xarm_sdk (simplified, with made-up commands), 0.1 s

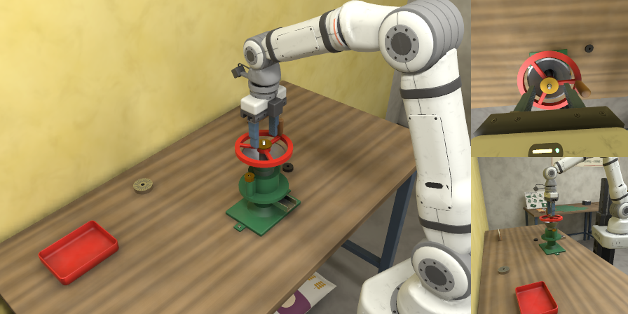R 166 -485 1062, 0 1 -100, -95 -32 0, 57. Base. Camera 644 321 1709, -35 -72 -60, -88 46 -3
arm.set_servo_cartesian([166.2, -485.5, 1061.9, 180.0, 0.6, -71.5])
arm.set_gripper_position(443)
base.move(0.0, 0.0, 0.0)

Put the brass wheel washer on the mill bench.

arm.set_servo_cartesian([166.2, -485.5, 1049.7, 180.1, 0.5, -71.4])
base.move(0.1, 0.0, 0.0)
